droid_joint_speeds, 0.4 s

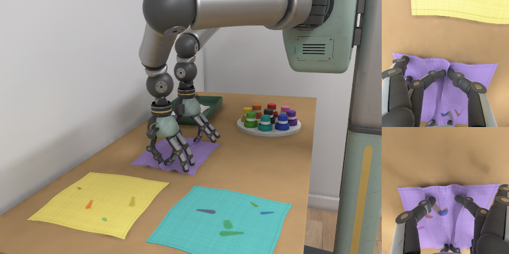R joints 91 -13 -113 78 -67 5 -2, 442 134 21, 0 0 -100, -100 -8 0, 38, tips 0 -29 145, 23 100 131, 0 27 147, -23 101 131. L joints 95 61 -120 116 -66 -9 -33, 425 327 17, 0 1 -100, 100 8 0, 0, tips 0 12 144, 23 -77 145, 0 -5 142, -23 -78 145. Torso joints 751. Base. Camera -67 1122 443, 42 -84 -33, -90 -44 -4

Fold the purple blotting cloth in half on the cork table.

[0.07, -0.04, 0.07, 0.01, -0.06, 0.03, 0.05, 0.71, 0.000, 0.007, 0.000, 0.000, 0.002, -0.004, 0.000, -0.006, 0.000, 0.000, 0.000, 0.000, 0.00, 0.00, 0.00, 0.00, 0.00, 0.00, 0.00, 1.00, 0.000, 0.000, 0.000, 0.000, 0.000, 0.000, 0.000, 0.000, 0.000, 0.000, 0.000, 0.000, 0.000, 0.000, 0.000, 0.000]
